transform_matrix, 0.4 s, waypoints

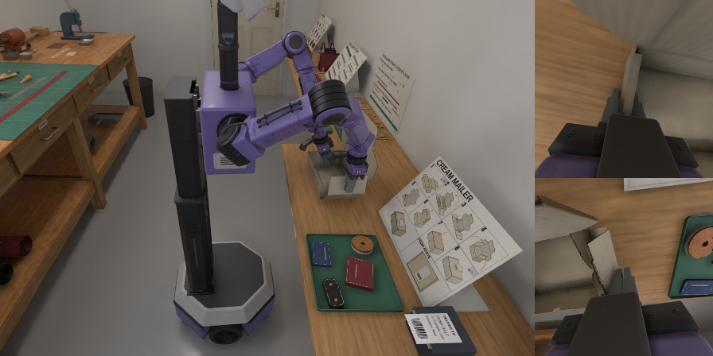R 478 -156 107, 0 -1 -100, 3 -100 1, 4. L 485 143 23, 36 1 -93, 2 -100 -1, 19. Base. Camera 44 -1055 841, 11 79 -60, 99 -11 5
right matrix: 1.000 0.029 0.002 0.478 0.029 -1.000 -0.010 -0.156 0.002 0.010 -1.000 0.107; gripper: 0.004
left matrix: 0.933 0.020 0.360 0.485 0.016 -1.000 0.014 0.143 0.360 -0.007 -0.933 0.023; gripper: 0.019
base: 0.000 0.000 0.000

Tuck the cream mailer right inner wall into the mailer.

right matrix: 1.000 0.029 0.003 0.478 0.029 -1.000 -0.009 -0.106 0.003 0.009 -1.000 0.120; gripper: 0.044
left matrix: 0.927 0.025 0.373 0.488 0.018 -1.000 0.024 0.144 0.374 -0.016 -0.927 0.017
